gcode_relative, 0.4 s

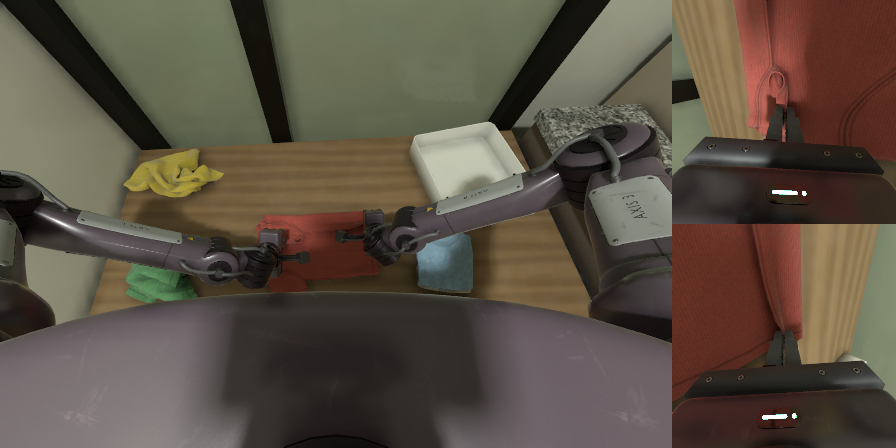R 458 -91 20, 64 4 -77, 77 5 64, 2. L 394 154 27, 58 -3 -81, -81 5 -58, 4. Base. Head 0 64. Camera 117 1 722, 43 0 -90, 0 -100 0

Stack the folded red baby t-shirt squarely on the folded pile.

T1 G91 G1 X0.8 Y0.4 Z-0.7 A0.0 B0.0 C0.0 S0.8
T2 G91 G1 X2.9 Y-2.3 Z-1.0 A0.0 B0.0 C0.0 S6.9
